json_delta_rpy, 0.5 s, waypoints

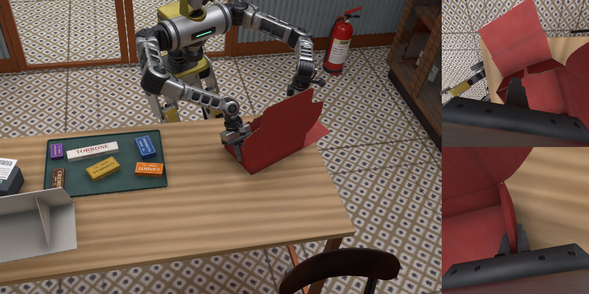R 562 -123 34, 47 0 -88, 0 -100 0, 9. L 525 161 119, -6 0 -100, 78 -62 -4, 0. Base. Camera 1503 -979 1377, -55 44 -71, 58 81 5

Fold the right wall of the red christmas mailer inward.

{"right": {"position": {"x": -17.7, "y": -52.6, "z": -2.0}, "rotation": {"roll": 0.0, "pitch": -0.3, "yaw": 0.2}, "grip": 0.00}, "left": {"position": {"x": -11.0, "y": 20.6, "z": -1.6}, "rotation": {"roll": -2.5, "pitch": 2.4, "yaw": -36.2}}, "base": {"forward": -0.2, "left": 0.0, "turn_left": 0.0}}
